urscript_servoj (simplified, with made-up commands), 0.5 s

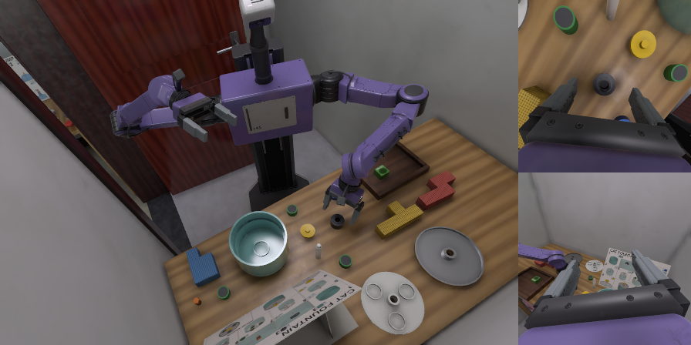R joints 140 79 93 129 -64 -53 -156, 421 -155 483, 75 64 -15, 65 -70 29, 94. L joints 98 56 83 112 66 84 -14, 510 163 69, 21 -22 -95, -73 -68 0, 94. Torso joints 663. Base. Camera 976 -56 983, -61 -3 -79, 14 98 -14
right: servoj([2.4348, 1.3839, 1.6290, 2.2523, -1.1096, -0.9209, -2.7162])
right: rq_move(0)
left: servoj([1.7018, 0.9725, 1.4516, 1.9587, 1.1593, 1.4633, -0.2514])
left: rq_move(0)
set_torso([0.663])
set_base([0.000, 0.000, 0.0000])

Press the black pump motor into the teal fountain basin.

left: servoj([1.6432, 0.9483, 1.4220, 1.9385, 1.1271, 1.3868, -0.2131])
left: rq_move(52)
